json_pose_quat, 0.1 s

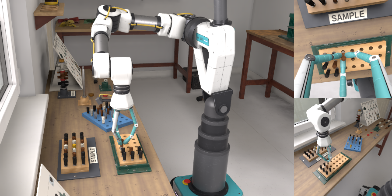R 458 125 72, 0 0 -100, -67 -74 0, 8, tips 0 -9 198, 10 6 199, -9 5 199. Base. Camera 690 1234 700, -26 -89 -37, -96 27 2
{"arm": {"position": [0.458, 0.125, 0.072], "rotation": [0.001, 0.934, -0.357, 0.001], "gripper": 0.008, "thumb": [0.000, -0.009, 0.198], "index": [0.010, 0.006, 0.199], "middle": [-0.009, 0.005, 0.199]}, "base": [0.000, 0.000, 0.000]}

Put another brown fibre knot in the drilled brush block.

{"arm": {"position": [0.457, 0.125, 0.061], "gripper": 0.000, "thumb": [0.000, 0.001, 0.195], "index": [-0.008, -0.003, 0.191], "middle": [0.008, -0.003, 0.192]}}
